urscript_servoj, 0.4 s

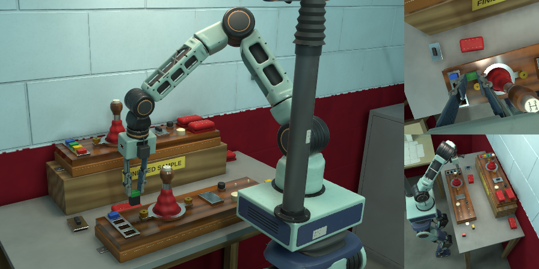R joints -9 37 52 111 -51 50 89, 372 341 151, 17 -1 -99, 0 -100 1, 29. Torso joints 399. Base. Camera -780 907 751, 77 -55 -32, -57 -82 3
servoj([-0.1560, 0.6482, 0.9074, 1.9398, -0.8870, 0.8796, 1.5532])
rq_move(202)
set_torso([0.399])
set_base([0.000, 0.000, 0.0000])

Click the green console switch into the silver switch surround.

servoj([-0.3348, 0.7400, 0.8923, 1.8233, -0.9177, 0.9421, 1.6639])
rq_move(220)
